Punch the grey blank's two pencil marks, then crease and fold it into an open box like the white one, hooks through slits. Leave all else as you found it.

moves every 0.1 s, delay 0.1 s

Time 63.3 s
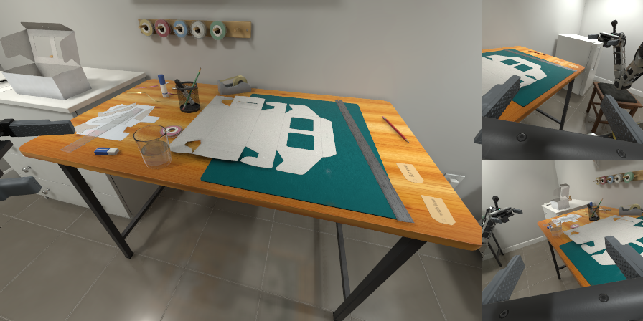C539 R566534292419507559558496581110e595595233 L438540305597507524523507403110e395586241 E498539

hold
R486498508496496503500 L497500502495501503500
R466495521490490509500 L491501505487502509500
R453496529486487509500 L487501507483501513500
R449499530484485505500 L487501507482499514500
R449504529484483499500e520475543 L487501507482496514500
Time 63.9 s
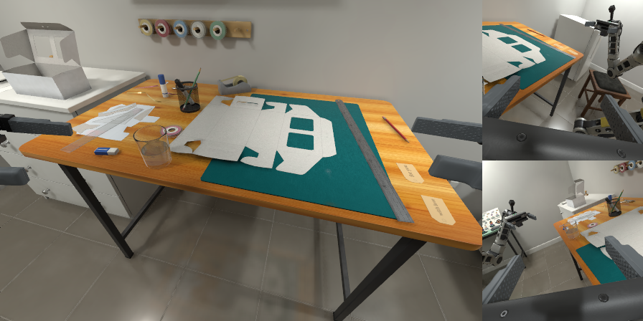C539 R548533303409508541542517589110e601590243 L433541308594528518522489403110e385573244 E498539

R450508529485483493479e515470552 L486501508483494513487
R455510526488486489500e508469553 L487501507485493512500
R463512522492489487466 L489501507487493511482
R470512519494491486500 L491500506489493510500
R475511517496493486476 L491500505490492508493
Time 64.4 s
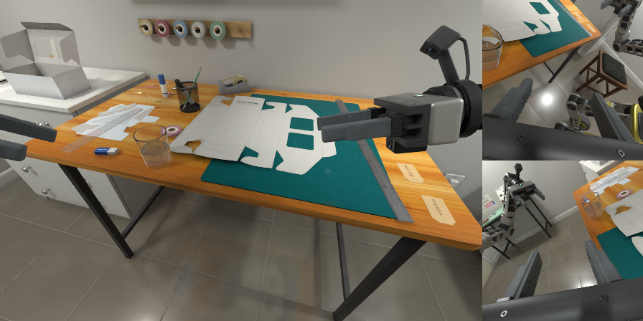C539 R526538316406532513523530593056e604574269 L427541312583553518538470413079e377557245 E498539

R475513517498494484500 L491500505491491508500
R473516519499494481500 L490500506490490509500
R469520524502495475500 L488500507489487510500
R465525528505496468500 L487500507489485511500
R464528530509499463500 L487500507489484511500
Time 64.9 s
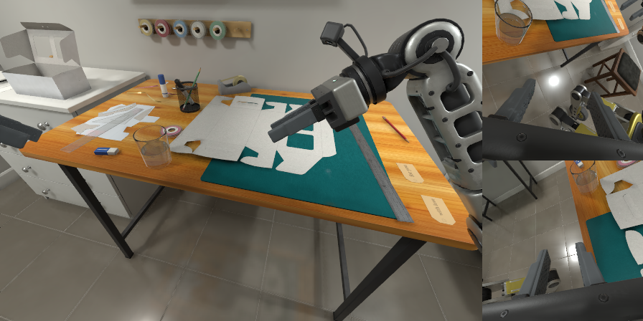C539 R509548328427568504524519595035e591559291 L421541315567570522562463431072e374547247 E498539

R467529531514501462500 L487499508489482510500
R471528531518504463500 L488499507490481509500
R473526530522507466500e451474519 L488499507491481508500
R475523529525508468500e450479513 L488499507492481507500e499488503
R477521528527508470500e451480508 L488499507493480507500e499488503
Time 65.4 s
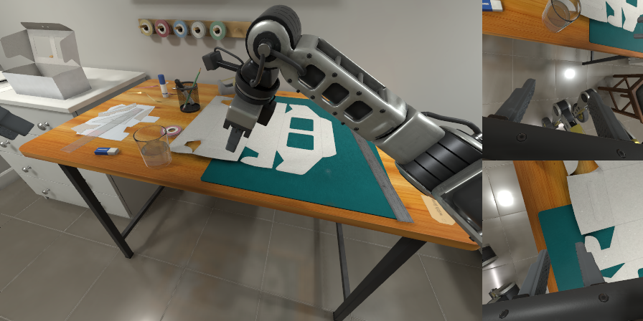C539 R494563344485592537529469590035e565542305 L414541319546585527587465464072e374541251 E498539

R478520526529509471500e451476504 L488499506493479507500e500489504
R478519525530509473500e446471500 L489499507494479506500e501489506
R484512519523506481500e457477497 L491499505496485504500e501492505
R493504508511503492500e480491498 L496499502498493502500
Re495498499
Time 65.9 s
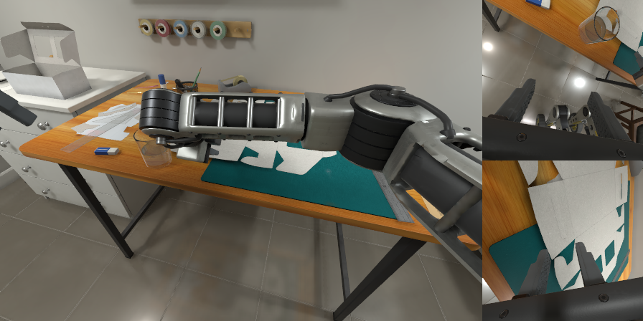C539 R485571355525567570518426565035e543531305 L409540322529591530596471495072e375537253 E498539

R500500500
hold
R501508502
R502520505
R503527507
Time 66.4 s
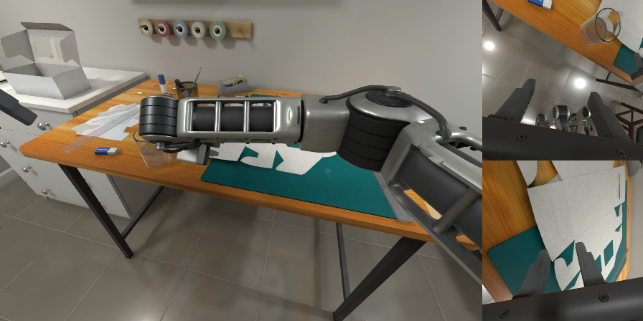C539 R485575356525567570518426565035e543533305 L409540322529591530596472495072e375537253 E498539

R502527507
R503520508
R503509510
R503502511
R503500511500500500497
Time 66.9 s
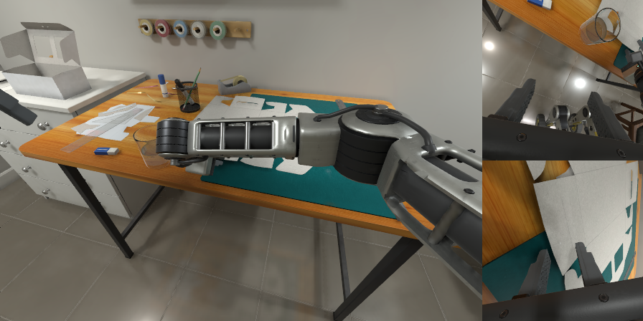C539 R487583361525567570518426565035e543537305 L409540322529591530596472495072e375537253 E498539

R502496509
R501490505499500500490
R501487503
R501488503498500501488
R501489503
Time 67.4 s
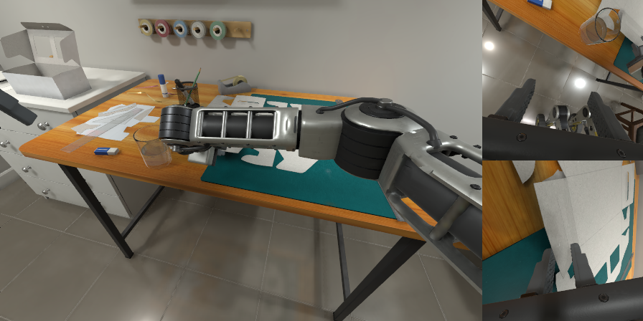C539 R488578364524569569518427566011e543535305 L409540322529591530596472495072e375537253 E498539

R501489504499500500489
R501491505498500500500
R501492505
R501494504
hold
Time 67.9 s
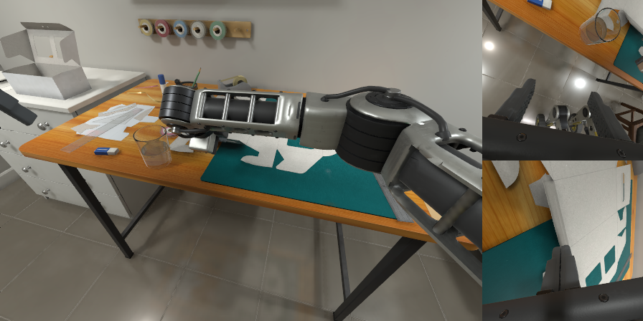C539 R488574367524570567519429568000e543532305 L409540322529591530596472495072e375537253 E498539

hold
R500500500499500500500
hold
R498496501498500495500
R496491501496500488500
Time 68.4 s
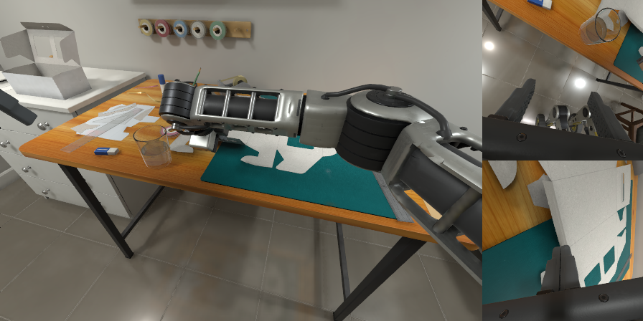C539 R488573367526571566517429569000e541531305 L409540322529591530596472495072e374537253 E498539

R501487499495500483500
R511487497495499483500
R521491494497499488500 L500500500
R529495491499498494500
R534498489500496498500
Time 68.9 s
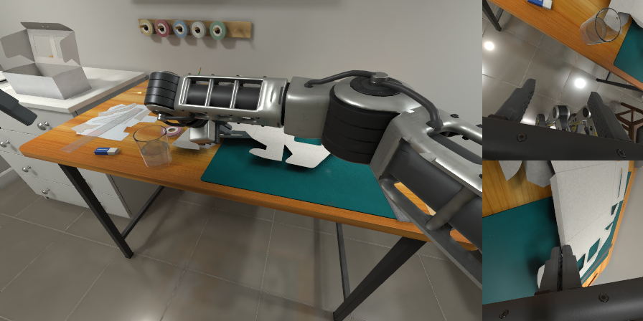C539 R496568364541567562499432573002e540527305 L409540322529591530596471495072e375537253 E498539

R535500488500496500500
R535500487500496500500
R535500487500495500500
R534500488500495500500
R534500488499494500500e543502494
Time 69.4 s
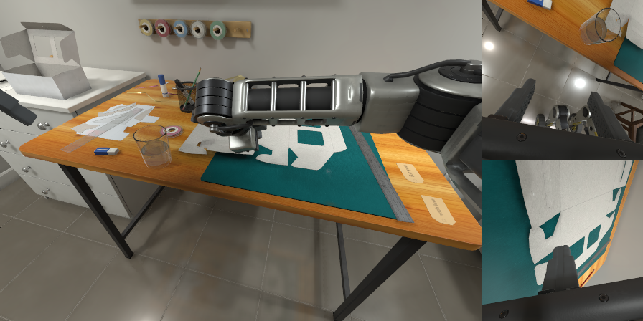C539 R514567358535566566491432573000e565525305 L409540322529591530596471495072e374537253 E498539

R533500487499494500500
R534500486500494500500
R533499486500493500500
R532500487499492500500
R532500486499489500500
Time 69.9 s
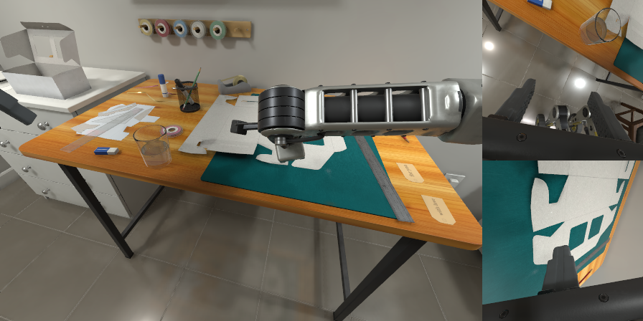C539 R533567350526567570481432571000e589525298 L409540322529591530596471495072e375537253 E498539

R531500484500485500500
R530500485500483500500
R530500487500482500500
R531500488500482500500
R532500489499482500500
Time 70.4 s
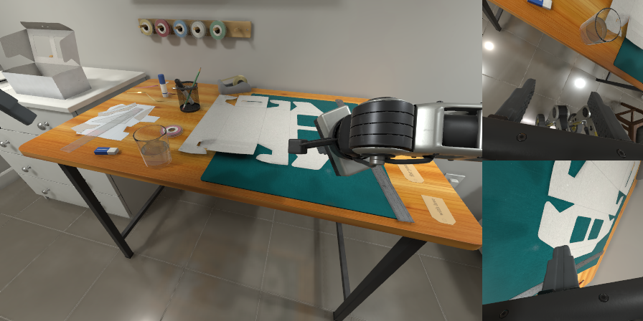C539 R549567342503566575460432562000e615527276 L409540322529591530596471495072e375537253 E498539

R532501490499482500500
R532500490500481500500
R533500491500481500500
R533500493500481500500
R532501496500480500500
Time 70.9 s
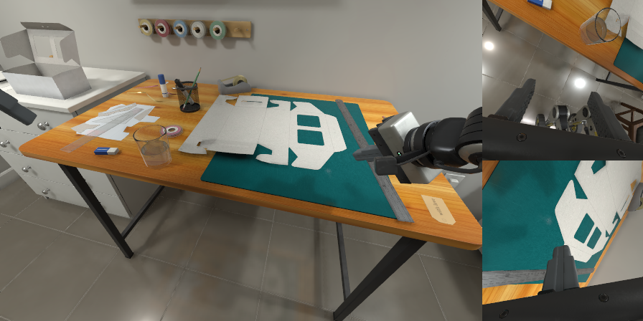C539 R567567337477567570441433545000e629531245 L409540322529591530596471495072e375537253 E498539

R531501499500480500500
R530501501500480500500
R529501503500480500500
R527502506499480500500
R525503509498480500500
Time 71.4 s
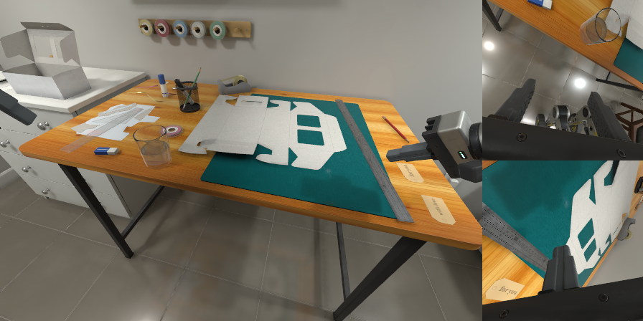C539 R584568338452567557430432521000e630532238 L409540322529591530596471495072e375537253 E498539

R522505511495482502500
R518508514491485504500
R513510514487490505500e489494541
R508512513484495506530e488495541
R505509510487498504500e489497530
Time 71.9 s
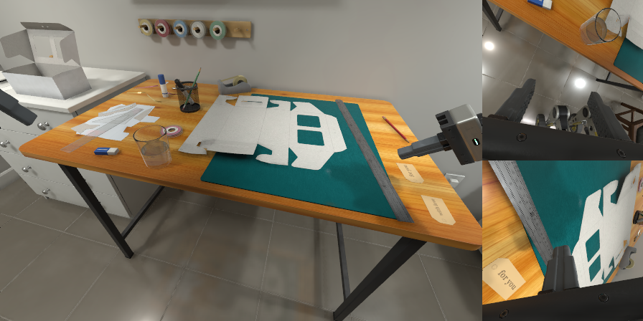C539 R593572345435570530431429517009e626530257 L409540322529591530596472495072e375537253 E498539

hold
R501501501499500500500
R500500499500500500506
R504496498 L500500500
R511488496
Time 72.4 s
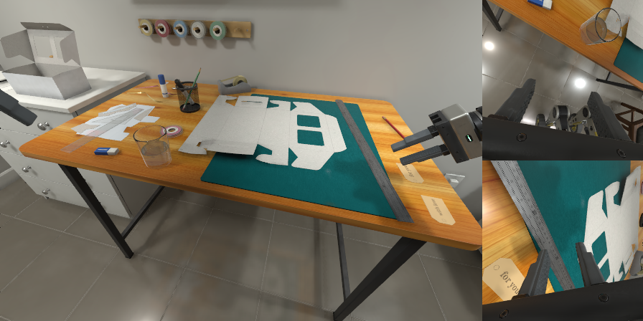C539 R594573346434571526432429521036e625530260 L409540322529591530596471495072e375537253 E498539

R515478495
R515469494
R512460495
R510452496
R499458495490506501500
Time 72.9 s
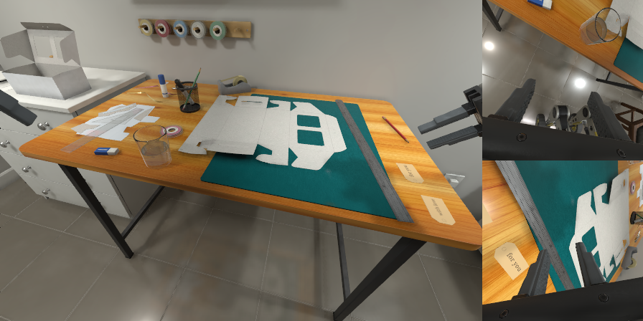C539 R601554343434571526432429521036e625526258 L409540321529591530596472495072e375537253 E498539

R485473492476516502500
R476484491468523501500e495486506
R474488490467527500500e495485507
R474489490468529498500e495487505
R474490489470531496500e495487506
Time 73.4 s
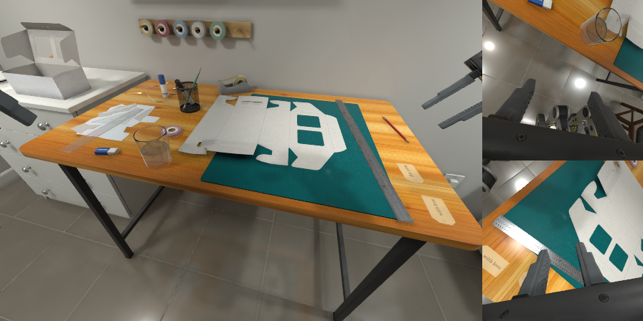C539 R590544338442581512455456578036e622519262 L409540321529591530596472495072e375537253 E498539

R473490490473533496500
R473491490476535495500
R473492491478536495500
R473493491481538496500
R473495492483539497500
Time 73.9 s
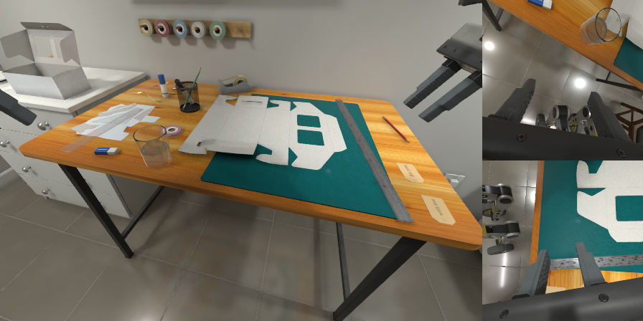C539 R575539333456590508515499599036e620513263 L409540321529591530596472495072e375537253 E498539

R474496492485540497500e497487498
R473496493488541499500e497486497
R473496493490542500500
R474498493492542502500
R474500494494542504500
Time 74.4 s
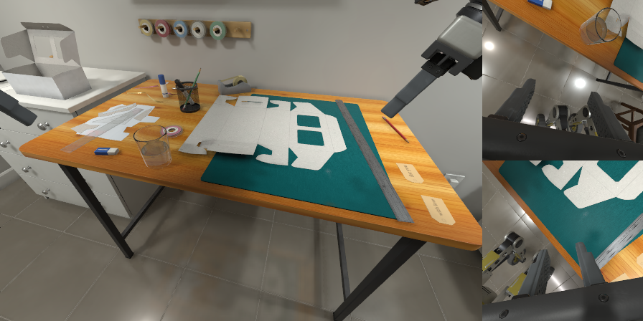C539 R560537329468593518579516559036e619507263 L409540321529591530596472495072e375537253 E498539

R474500494495542507500
R475501494496542509500e497489496
R482501496497531508500
R492500498499514504500
hold
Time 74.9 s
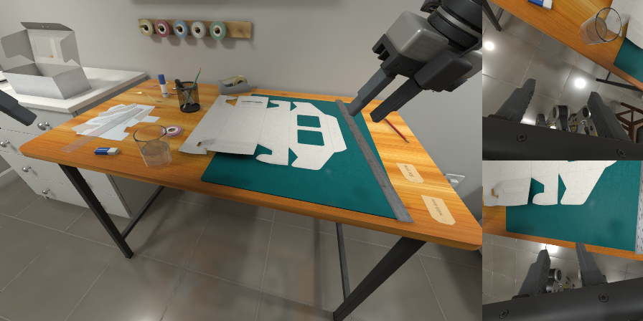C539 R550538326472591531596529504036e617503262 L409540321529591530596472495072e375537253 E498539

hold
hold
R500500501500500499500
R501503504501499496500
R501506509502496492500
R501510515503493487500e489496517
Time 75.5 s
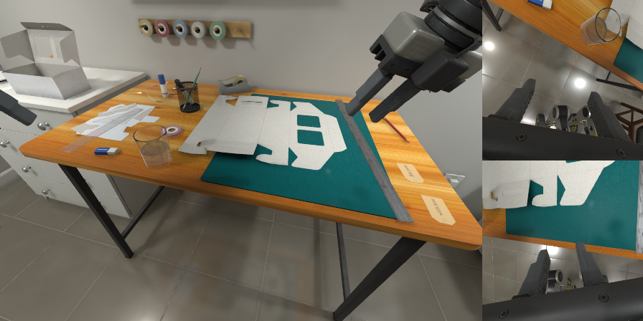C539 R550539328475592532597525505036e616501263 L409540322529591530596472495072e375537253 E498539

R500513521505489481500e484497524
R497515526507486477500e479497529
R492516529507484474500e473498534
R486517532508481472500e468503538
R479519534508479472500e463509540
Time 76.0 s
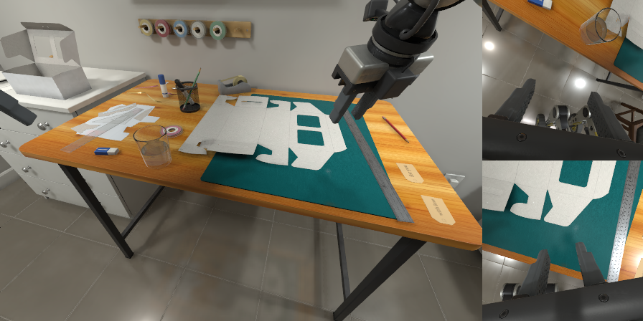C539 R548546341504592539594483530036e603501280 L409540322528591530596472495072e375537253 E498539

R471519533508477472500e459515540
R461519529508476472500e455521539
R453520524509477474500e452528536
R448520519509478478500e452532530
R445519512508479481500e453536524
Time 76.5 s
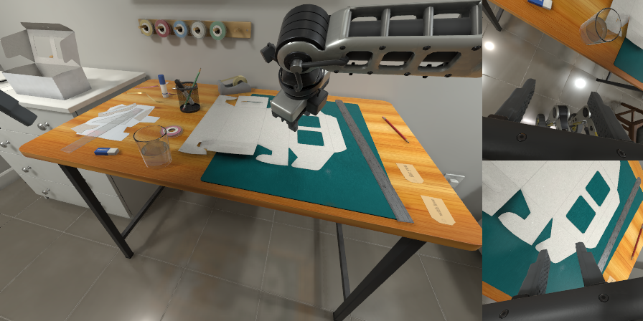C539 R528557357527576559554437557036e578513300 L409540321528591530596472495072e375537253 E498539

R446517505507482484500e455536518
R449515499506484487500e458534512
R455513496506487490500e464531507
R462510494505490492500e470525503 Le500501500
R471507493504493495500e477519500
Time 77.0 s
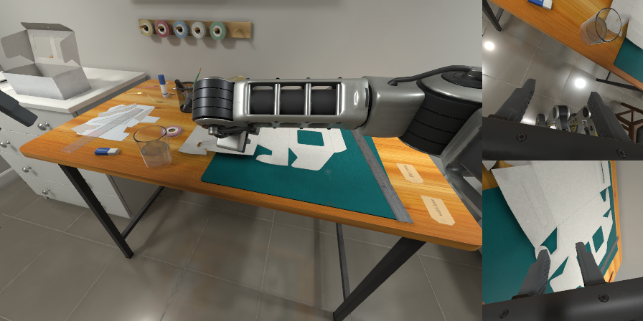C539 R501566358525562575518421559036e557531306 L409541322529591530596472495072e374538253 E498539

R480505494502495497500e484513500
R490502497e492506500
R497500499e498503500 Le499497497
hold
hold
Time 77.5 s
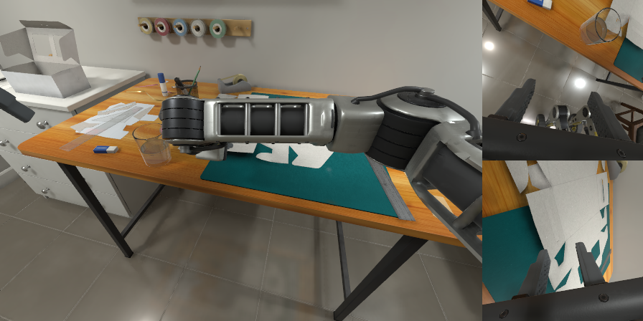C539 R493566356523559578511419558036e553534306 L409540321529591530596472495072e374537253 E498539

hold
hold
R501512504501499499500e501498500
R502525507e499494500 Le500499500
R503531509e499497500
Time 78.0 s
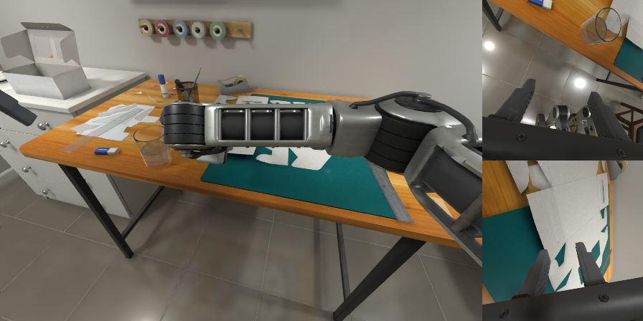C539 R494571357523558578510419557036e553533306 L409540322529591530596471495072e374537253 E498539

R502528509e497503500
R502519509e498506500
R503509511
R503503512
R503501512
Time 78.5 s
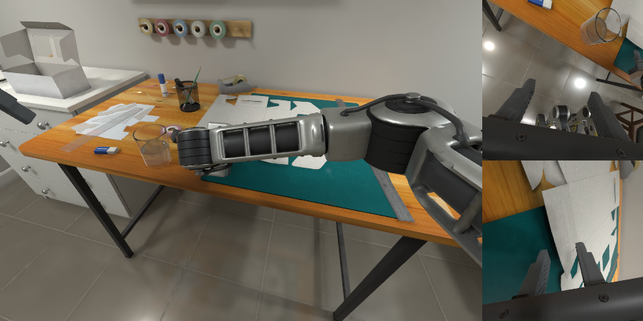C539 R495580362523558578510419557036e552534306 L409539321529591530596472495072e375537254 E498539

R502500512
R502499511500500500497
R501496508498500501500
R501493505496500501490
R501492504495500501500
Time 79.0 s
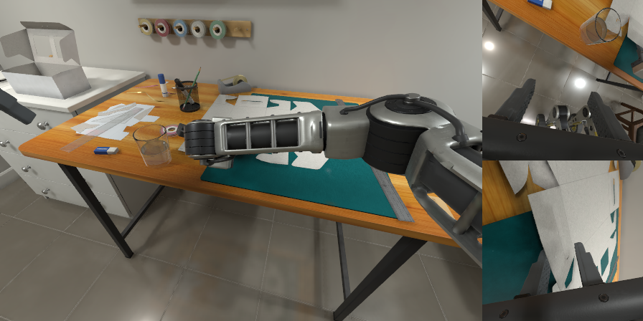C539 R496579368523560577510420559023e552533306 L409540322529591530596472495072e375537254 E498539

R500493503495500501489
R500493503495500501500
R500494503495500501488
R501495504495500501500
R501496504495500501500
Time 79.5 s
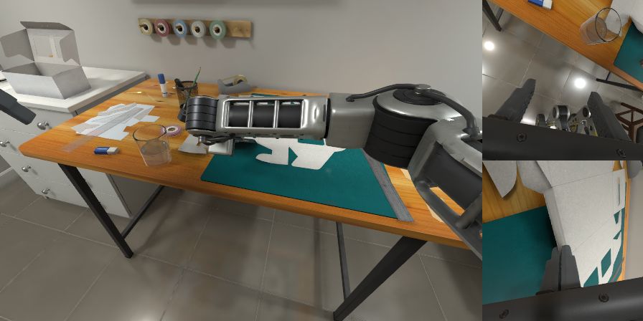C539 R496576370522567571512426566000e552531306 L409540321529591530596472495072e375537254 E498539

hold
hold
hold
R497486500498500492500
R495473500497500485500
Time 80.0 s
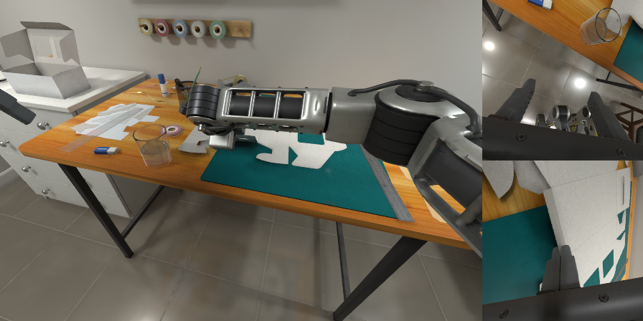C539 R497575370522570568511429569000e549529306 L409539321529591530596472495072e375537253 E498539

R502470498497500484500
R515477495497499486500
R525486492498498492500
R529495490500497497500
R531500490500497499500
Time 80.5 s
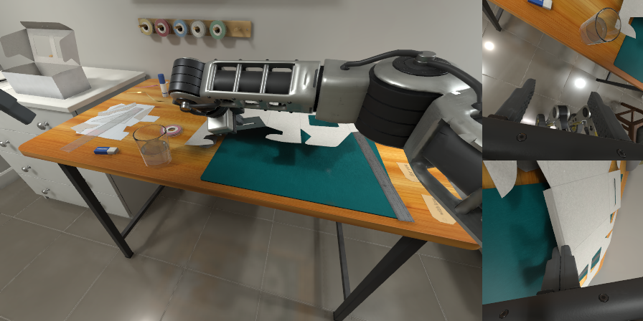C539 R503563368536566566494431572000e553522306 L409540322529591530596471495072e375537254 E498539

R529500490500496500500
R518500494
R506500498
hold
hold
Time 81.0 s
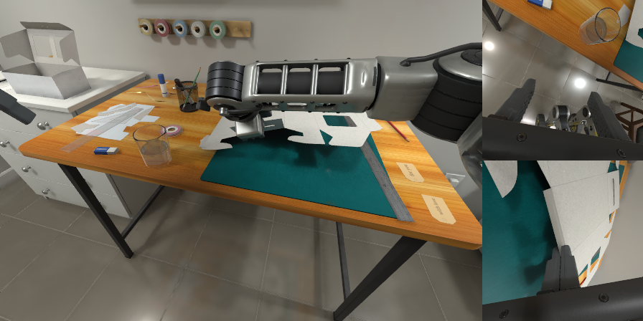C539 R513563364533566568491431572000e563521305 L409540321529591530596471495072e375537253 E498539

R513500495500498499500
R526500491500496499500
R532500489500495500500
R530500488499494500500
R529500488499493499500
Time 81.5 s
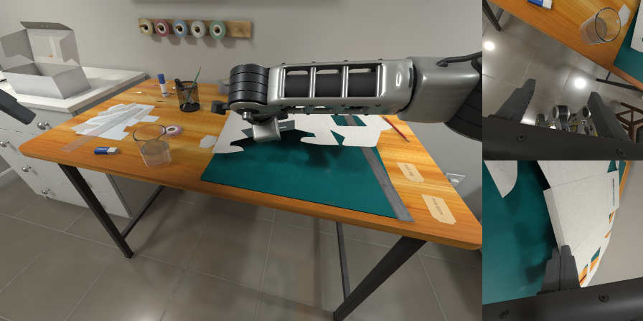C539 R523563360528566570486431571000e579520302 L409540321529591530596471495072e375537253 E498539

R530500488500493499500
R529500487500492499500
R528500486500490499500
R527500485499487500500
R527500485499485500500
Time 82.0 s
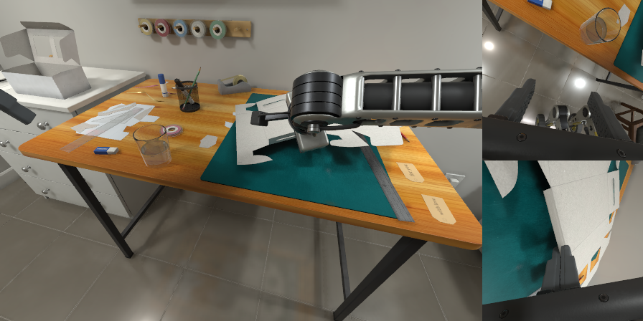C539 R539563353516566573473431567000e601521290 L409540321529591530596471495072e375537253 E498539

R527500486500485499500
R527500487500484499500
R528499488500484500500
R528499489500484500500
R528500489500483499500
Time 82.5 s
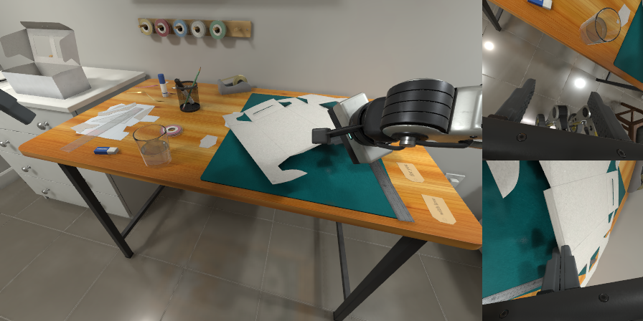C539 R554562346492566574454431556000e622526266 L409540321529591530596471495072e375537253 E498539

R528501488500483499500
R529500489500483499500
R529500491500483499500
R529500494501482499500
R528500496501482498500
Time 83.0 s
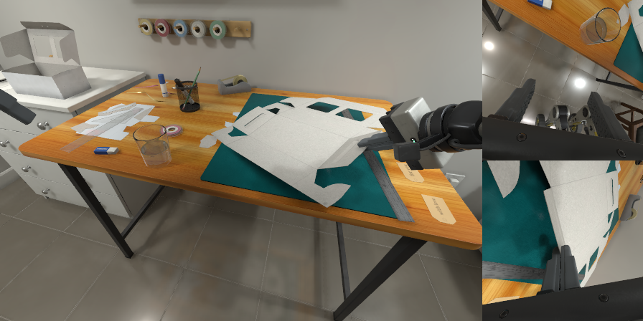C539 R569563340468567567438432538000e629530243 L409540321529591530596471495072e375537254 E498539

R527500498500482498500
R526500500500482499500
R525502503500482500500
R523505505498482501500
R518511508495485502500
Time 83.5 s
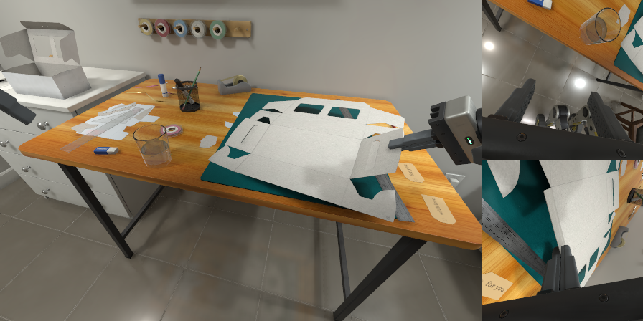C539 R583563340447567552429432516000e629531243 L409539321529591530596471495072e375537254 E498539

R514518511491489503500e493494530
R509525511488494504500e492496534
R506527510486497505530e490498531
R503518506491499503500
R501505502497500500500
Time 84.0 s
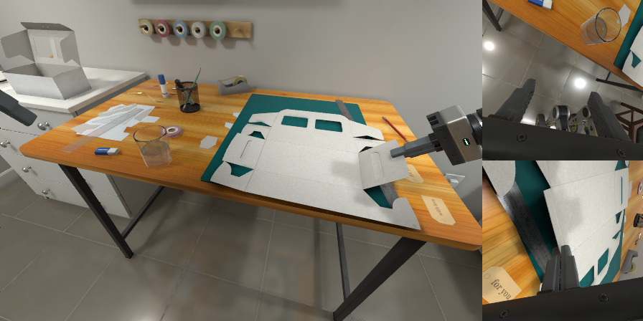C539 R589575345434570528432429519025e625530258 L409540321529591530596472495072e374537253 E498539

R500500500
R501499500500501500506
R507493497
R513484494
R515474494
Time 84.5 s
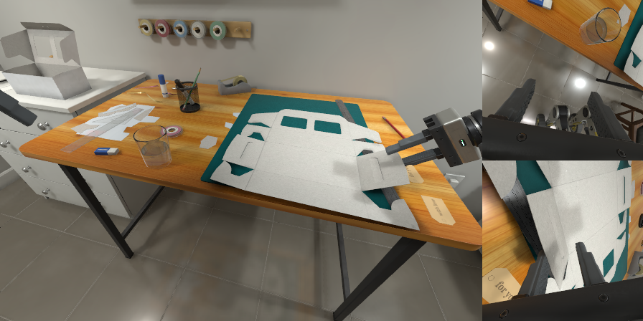C539 R591573344435570528432429520036e626529256 L409540321529591530596472495072e374537253 E498539

R514466495
R511456495
R506451496498501500500
R494463494485510501500
R482479491472519502500
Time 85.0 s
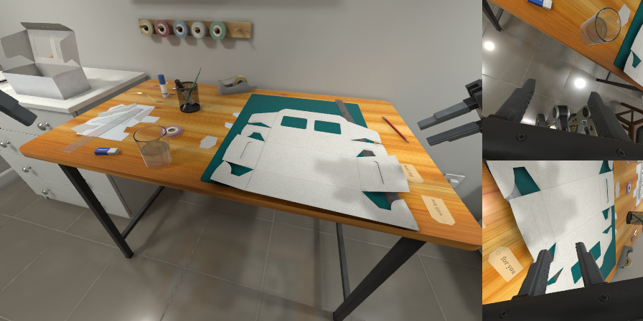C539 R597552342435571527433430524036e626525256 L409540322529591530596472495072e374537253 E498539

R476487491467525501500
R476488491468528500500e494484510
R476488490470530499500
R476488490472532498500
R476490491474534497500
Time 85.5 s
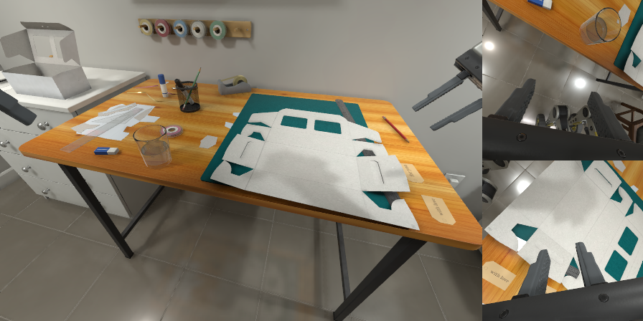C539 R584544336445583513463462585036e623518261 L409540321529591530596472495072e375537253 E498539

R476491492477536496500
R475492492480537496500
R475492492482538497500
R475493493484540498500e496486500
R475495493486541499500
